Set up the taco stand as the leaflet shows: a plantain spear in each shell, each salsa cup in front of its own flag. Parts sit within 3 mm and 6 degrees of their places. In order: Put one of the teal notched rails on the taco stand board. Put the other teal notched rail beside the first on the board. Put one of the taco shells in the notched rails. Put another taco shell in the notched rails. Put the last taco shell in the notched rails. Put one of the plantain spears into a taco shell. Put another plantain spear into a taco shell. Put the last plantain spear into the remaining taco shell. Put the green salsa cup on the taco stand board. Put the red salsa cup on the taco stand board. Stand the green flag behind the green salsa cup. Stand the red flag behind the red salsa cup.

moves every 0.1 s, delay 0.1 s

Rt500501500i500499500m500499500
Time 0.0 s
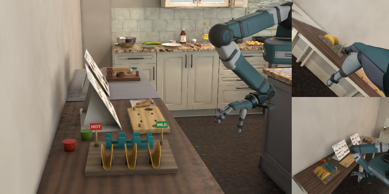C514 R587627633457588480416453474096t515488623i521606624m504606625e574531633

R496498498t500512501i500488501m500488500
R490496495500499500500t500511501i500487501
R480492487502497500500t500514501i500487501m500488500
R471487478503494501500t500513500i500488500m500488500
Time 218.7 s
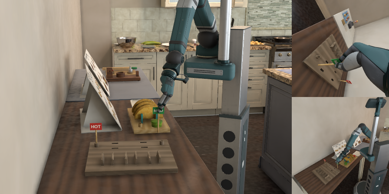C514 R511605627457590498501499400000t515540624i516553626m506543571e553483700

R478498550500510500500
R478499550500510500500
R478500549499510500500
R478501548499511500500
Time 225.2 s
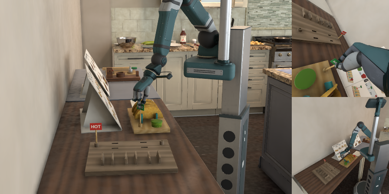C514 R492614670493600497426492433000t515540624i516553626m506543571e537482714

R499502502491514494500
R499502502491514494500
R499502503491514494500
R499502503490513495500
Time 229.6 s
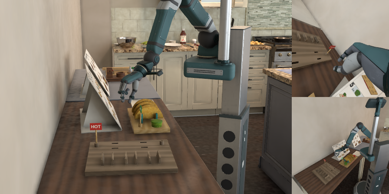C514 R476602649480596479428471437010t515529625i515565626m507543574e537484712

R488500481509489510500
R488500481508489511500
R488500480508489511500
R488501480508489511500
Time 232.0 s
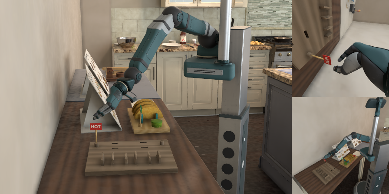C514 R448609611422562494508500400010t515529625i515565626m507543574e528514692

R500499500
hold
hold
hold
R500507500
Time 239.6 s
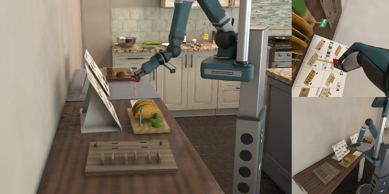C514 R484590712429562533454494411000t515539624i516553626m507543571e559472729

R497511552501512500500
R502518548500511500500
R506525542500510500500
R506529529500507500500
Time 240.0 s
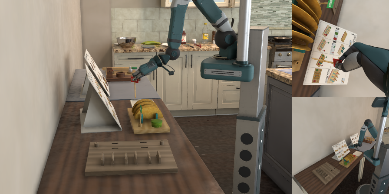C514 R484596733435562544440495420000t515539624i516553626m507543571e553475736

R504529517501504500500
R502522509
R501514504
hold
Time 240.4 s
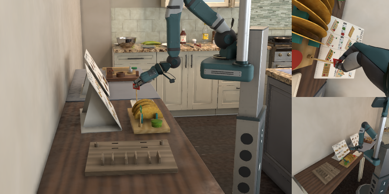C514 R486607739438562548436495423000t515539624i516553626m507543571e541484738

R501502501
hold
hold
hold
hold
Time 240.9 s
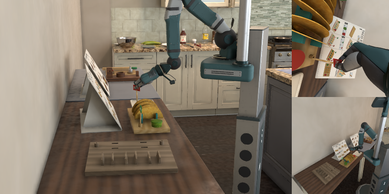C514 R486608739438562548436495423000t515539624i516553626m507543571e540486738

hold
R500499500498501500500
R499499500496502501500
R499500500496502501500
R500501500497502501500
R500500500
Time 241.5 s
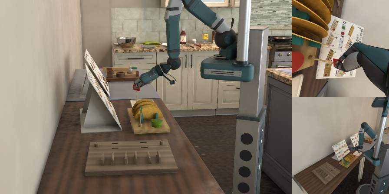C514 R486608739438563547434492425000t515539624i516553626m507543571e540486738

hold
hold
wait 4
R497501501
R494502501
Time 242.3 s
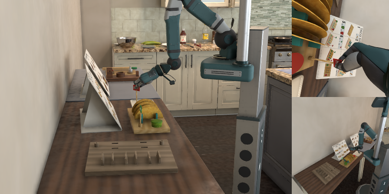C514 R486608739438563547434490426000t515539624i516553626m507543571e539486738

R494503501
R495504501
R497505501
R499505501
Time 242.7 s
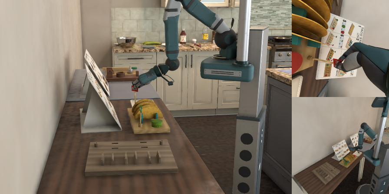C514 R483609740438563547433490426000t515539624i516553626m507543571e538488739

R500505500
R500504500
R500503500
hold
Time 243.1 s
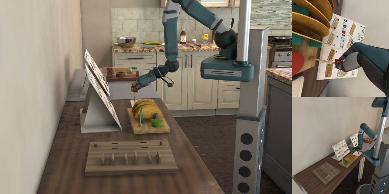C514 R483611740438563547433490426000t515539624i516553626m507543571e536490738

hold
hold
hold
R500496500
R501493500
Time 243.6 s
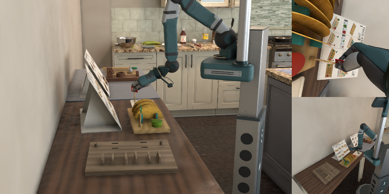C514 R483612740439563547433490426000t515539624i516553626m507543571e536490738

R505493500
R507496500500500501500
R507500499
R505503499
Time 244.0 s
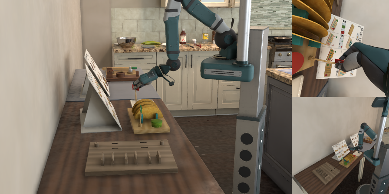C514 R485609740438563547434490426000t515539624i516553626m507543571e538488739

R502502500500500501500
hold
hold
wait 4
R497500500
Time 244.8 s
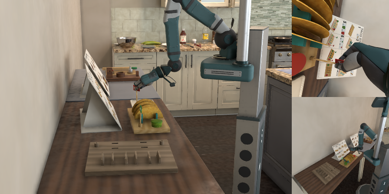C514 R486610739437562547434489426000t515539624i516553626m507543571e537489738

R494501501
R493503501
R494504501
R497504501
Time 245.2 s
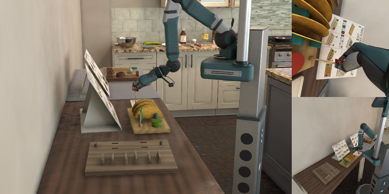C514 R484611740437562547434489426000t515539624i516553626m507543571e536490738

R499505500
R500505500499500500500
R500505500
hold
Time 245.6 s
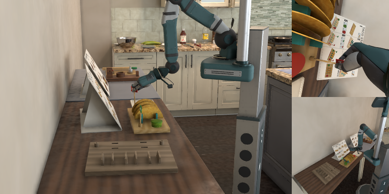C514 R483612740437562547433489426000t515539624i516553626m507543570e535491738

hold
hold
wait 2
R500500501
R501497501
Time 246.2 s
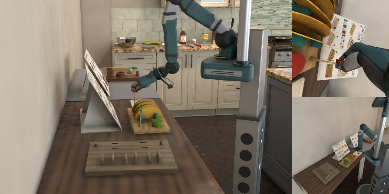C514 R483612740438563547433489426000t514539624i516553626m507544570e535492738

R504496500
R507496500499500500500
R507499500
R505502500
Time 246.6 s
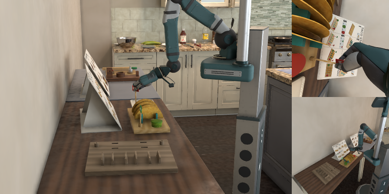C514 R485611740438563547433488427000t515539624i516553626m507543570e536490738

hold
hold
hold
hold
hold
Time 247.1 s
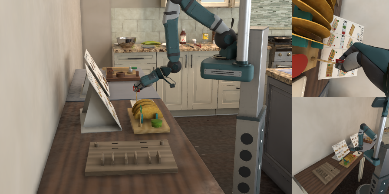C514 R486612740438563546433488427000t515539624i516553626m507543570e536490738

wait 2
R500498500
R500496500501499501500
R500496500
hold
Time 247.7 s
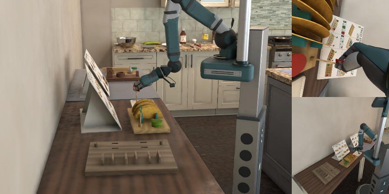C514 R486611739437562547434488426000t515539624i516553626m507543570e536490738

hold
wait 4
R497501501
R494502501500500499500
R492503501
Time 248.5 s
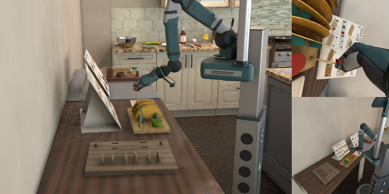C514 R485611740437562547434489426000t515539624i516553626m507543570e536490738

R493504501
R496505501500500500500
R499505501
R500505500
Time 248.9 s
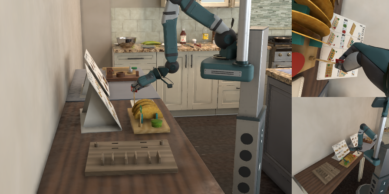C514 R482612740438563547433489426000t515539624i516553626m507543570e535491739

R500504500
R500502500
R500501500
hold
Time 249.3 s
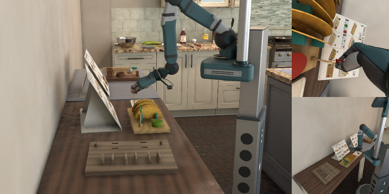C514 R482614740438562547433489426000t515539624i516553626m507543570e534493738

hold
hold
R500500500498501498500
R499500501496503496500
R499501501493505494500
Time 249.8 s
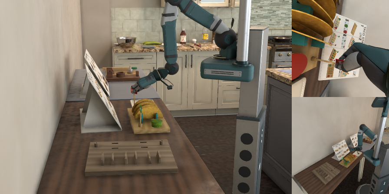C514 R482614740439564547433489427000t515539624i516553626m507543570e534492738

R499502501491506492500
R499501501489508490500
R499501501488509490500
R498501501488510491500
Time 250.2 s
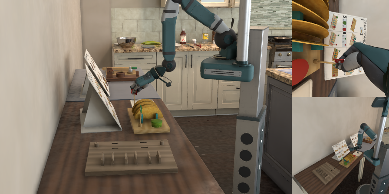C514 R482615740451576543425488435000t515539624i516553626m507543570e537489740

R498502501488510491500
R498502501488511492500
R498501501488511493500
R498501502488512493500
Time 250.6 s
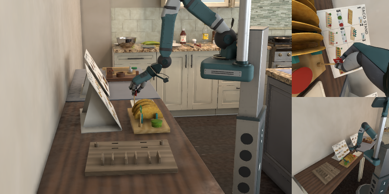C514 R482617740467588534415488449000t515539624i516553626m507543570e540486741

R498502502488512494500
R498502502488512495500
R499502502488513495500
R499502502489513496500
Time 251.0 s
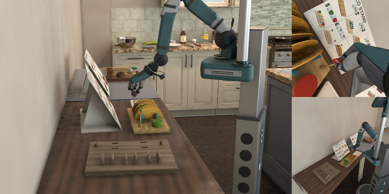C514 R482618741481596522406489468000t515539624i516553626m507543570e541485742

R499502502489512497500
R500502502491511498500
R500501502493509498500
R500501501495506499500
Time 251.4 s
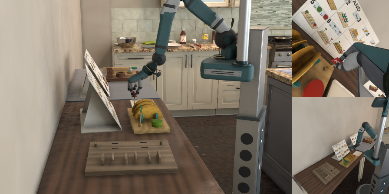C514 R482619741489599509401490487000t515539624i516553626m507543570e540485743

R500501501497504500500
hold
hold
hold
